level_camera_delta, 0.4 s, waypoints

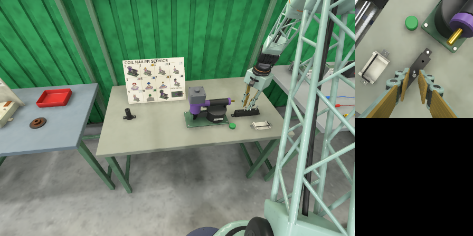R 450 722 783, 0 100 -1, -60 1 80, 25. Camera 815, 0 73 68, 100 0 0

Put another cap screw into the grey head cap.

R500500500500500500475
